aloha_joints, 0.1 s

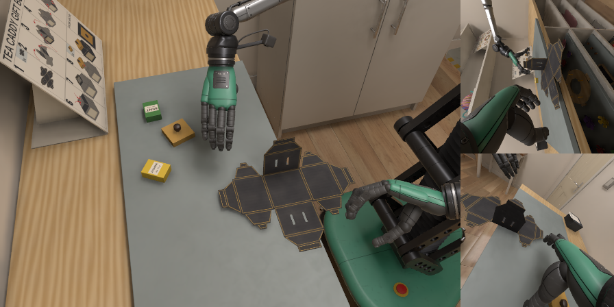R joints 59 35 -58 65 92 -65 -58, 574 -160 83, 0 1 -100, 30 95 1, 96, tips 15 -35 109, 21 129 107, 4 130 109, -12 129 106, -30 123 87. L joints -14 65 -26 136 -14 -30 5, 399 178 103, 76 21 -62, -35 93 -12, 48, tips 15 -16 125, 21 -79 126, 4 -79 125, -12 -79 122, -27 -81 109. Torso joints 313. Base. Camera 715 456 742, -14 -62 -77, -97 25 -2
[-0.241, 1.139, -0.459, 2.374, -0.248, -0.520, 0.083, 0.50, 0.015, -0.016, 0.125, 0.021, -0.079, 0.126, 0.004, -0.079, 0.125, -0.012, -0.079, 0.122, -0.027, -0.081, 0.109, 1.034, 0.615, -1.012, 1.137, 1.607, -1.130, -1.008, 1.00, 0.015, -0.035, 0.109, 0.021, 0.129, 0.107, 0.004, 0.130, 0.109, -0.012, 0.129, 0.106, -0.030, 0.123, 0.087, 0.313, 0.000, 0.000, 0.000]

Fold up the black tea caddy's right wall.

[-0.242, 1.140, -0.457, 2.373, -0.248, -0.517, 0.085, 0.50, 0.016, -0.016, 0.125, 0.021, -0.079, 0.126, 0.003, -0.078, 0.125, -0.012, -0.079, 0.122, -0.027, -0.081, 0.109, 1.041, 0.556, -1.030, 1.125, 1.570, -1.106, -0.963, 1.00, 0.015, -0.018, 0.120, 0.021, 0.118, 0.117, 0.004, 0.118, 0.119, -0.012, 0.117, 0.115, -0.028, 0.112, 0.097, 0.313, 0.000, 0.000, 0.000]
